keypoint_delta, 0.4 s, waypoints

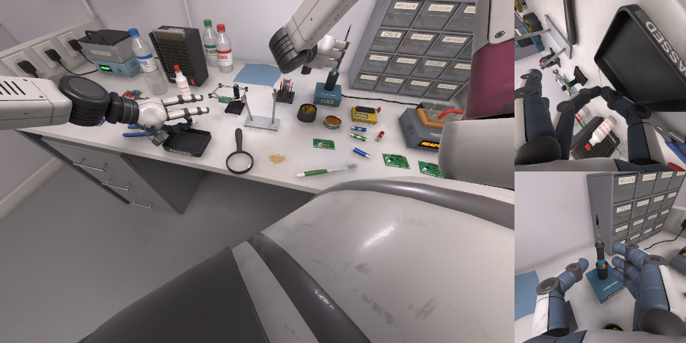R 229 221 615, 68 25 69, 72 -1 -70, 35, tips 0 -27 145, 23 26 147, 0 25 147, -23 25 146. L -219 353 430, 54 66 53, -71 69 -13, 0, tips 0 9 144, 23 -88 140, 0 -5 146, -23 -88 140. Camera 421, 0 82 57, 100 0 0

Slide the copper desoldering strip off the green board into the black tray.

R500500500497500503503500497t500500500i500501500m500500500r500500500 L501500499498502499498502499t500498499i500502501m500504498r500502501
